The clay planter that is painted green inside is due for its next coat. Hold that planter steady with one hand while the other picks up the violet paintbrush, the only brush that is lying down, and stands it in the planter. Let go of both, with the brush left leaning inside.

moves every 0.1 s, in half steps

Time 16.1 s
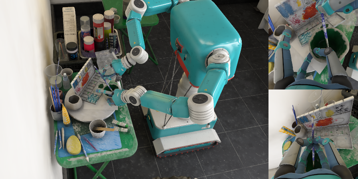C548 R479745491420559489556580524002t500493622i508500622m500508622r492500622e517697567 L488759468439565545529465589004t500510622i576500622m500493621r424500622e578698409

R516526490e503540490
R508510494
R503500499
hold
hold
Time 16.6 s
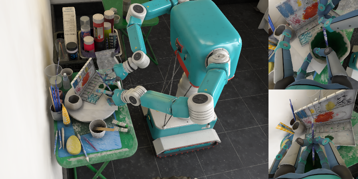C548 R481749489420559489556580524002t500493622i508500622m500508622r492500622e517702566 L488759468439565545529465589004t500510622i576500622m500493621r424500622e578698409

R502498501i491500494r510500494 Lt500488493i501500499m500515491r498500499
Rt500500499i497500497m500497497r503500497 Lt500478484i503500498m500528477r497500498
Rt500492501i507500500m500506500r494500500 Lt500472476i502500499m500536463r498500499
Rt500487501i512500501m500512501r488500501 Li501500500m500536462r499500500
Rt500487502i513500502m500513502r487500502 Li498500501r501500501
Rt500492501i509500502m500509502r491500502 Lm500535463r502500501
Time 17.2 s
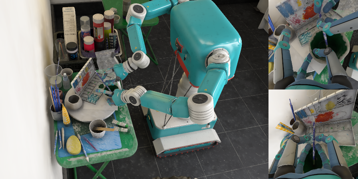C548 R481749489420559489556579524024t500481623i518500623m500518623r482500623e517702566 L488759468439565545529466589001t500508621i577500621m500494621r422500621e578698409

Ri504500501m500504501r496500501
Rt500499500
R502494501t500501500 Lt500481486m500527478
R506486502t500501500 Lt500495497m500507496r499500500
R508476502 Lt500501500m500499500
R511468504 L502494501t500502500m500498500
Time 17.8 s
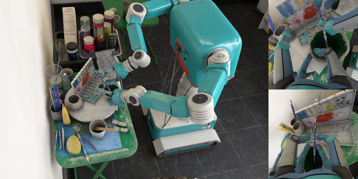C548 R482746489420559489556580524027t500480623i520500623m500520623r480500623e517700566 L488759468439565545529466589004t500510621i576500621m500493621r423500621e578698409

R515460505t500497500i503500500m500503500r497500500 L504490499t500503500m500497500
R517448507 L507480498t500505500i503500499m500494500r498500499
R517440512t500495500i505500500m500505500r495500500 L510470495t500506500i508500496m500492500r493500496
R519436514 L516460490t500507501i513500492m500490501r490500494
R518436516t500495500i505500500m500505500r495500500 L520450483t500506501i513500492m500492501r490500493
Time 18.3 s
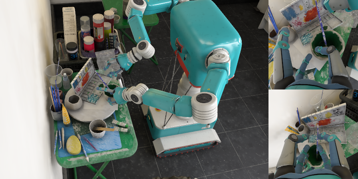C548 R486733492420559489556580524036t500475623i524500623m500524623r476500623e517692569 L490753466439565545529466589019t500517622i582500618m500485621r418500619e581695407

R516440515t500496500i504500500m500504500r496500500 L529446475t500507501i512500492m500492501r490500493
R514450515t500495500i505500500m500505500r495500500 L537448468t500507501i509500494m500492501r490500492
R511460512t500496500i505500500m500505500r495500500 L539460462t500506501i505500496m500493501
R508470509 L537472461t500506501m500493501r495500496
R505482506 L530482470t500505500i502500498m500495500
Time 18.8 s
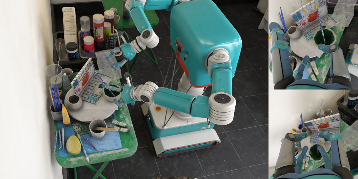C548 R489721495420559489556579524048t500469623i531500623m500531623r469500623e516685572 L499742457439565545529466589039t500526623i595500610m500474623r405500610e595691404

L522490477m500496500
L512494489
hold
hold
hold
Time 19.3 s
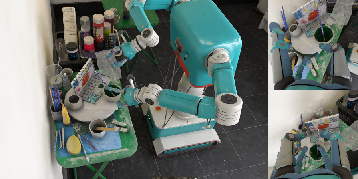C548 R489720495420559489556579524049t500469623i532500623m500532623r468500623e516685572 L502741454439565545529466589046t500530623i595500610m500470623r404500609e599690403

hold
hold
hold
hold
hold
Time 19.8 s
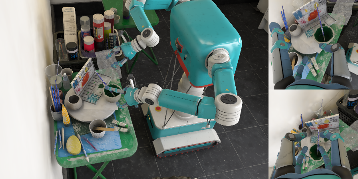C548 R489720495420559489556579524049t500469623i532500623m500532623r468500623e516685572 L502741454439565545529466589046t500530623i595500610m500470623r404500609e599690403

done
